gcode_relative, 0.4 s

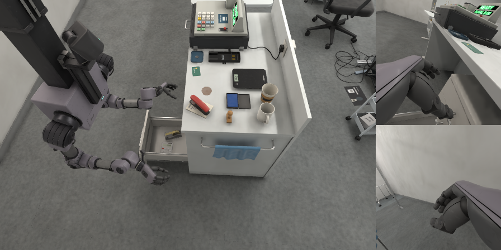R 471 -182 669, 79 32 -52, 49 -85 21, 20, tips 15 29 124, 22 64 125, 5 64 126, -12 65 122, -32 66 110. L 366 388 678, 78 15 -61, 24 -97 7, 84, tips 15 3 125, 25 -96 126, 5 -96 125, -15 -97 122, -38 -92 108. Base. Camera 733 -558 1888, -15 50 -85, 97 23 -4

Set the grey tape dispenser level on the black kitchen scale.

T1 G91 G1 X0.0 Y0.0 Z-35.9 A0.0 B0.0 C0.0 S20.2
T2 G91 G1 X0.0 Y0.0 Z-35.4 A0.0 B0.0 C0.0 S84.4
